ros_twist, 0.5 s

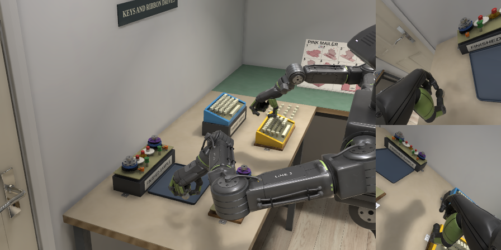R 434 -399 1000, 1 -1 -100, 100 1 1, 18, tips 17 24 107, 17 71 108, 6 44 74, -10 40 66, -22 39 59. L 545 129 909, 1 0 -100, -86 -51 0, 10, tips 17 -29 107, 18 -63 109, 6 -45 63, -10 -42 56, -22 -42 51. Base. Camera 66 1184 1687, 37 -83 -41, -91 -41 0

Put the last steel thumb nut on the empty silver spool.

right_twist: {linear: {x: 0.000, y: 0.000, z: 0.000}, angular: {x: 0.00, y: 0.00, z: 0.00}}
right_gripper: {position: 0.019}
right_thumb: {thumb_x: 0.000, thumb_y: 0.000, thumb_z: 0.000}
right_index: {index_x: 0.000, index_y: 0.000, index_z: 0.000}
right_middle: {middle_x: 0.000, middle_y: 0.000, middle_z: 0.000}
right_ring: {ring_x: 0.000, ring_y: 0.000, ring_z: 0.000}
right_little: {little_x: 0.000, little_y: 0.000, little_z: 0.000}
left_twist: {linear: {x: -0.157, y: -0.132, z: 0.041}, angular: {x: 0.01, y: 0.00, z: 0.39}}
left_gripper: {position: 0.000}
left_thumb: {thumb_x: 0.000, thumb_y: 0.000, thumb_z: 0.000}
left_index: {index_x: 0.000, index_y: 0.000, index_z: 0.000}
left_middle: {middle_x: 0.000, middle_y: 0.000, middle_z: 0.000}
left_ring: {ring_x: 0.000, ring_y: 0.000, ring_z: 0.000}
left_little: {little_x: 0.000, little_y: 0.000, little_z: 0.000}
cmd_vel: {linear: {x: 0.000, y: 0.000}, angular: {z: 0.000}}
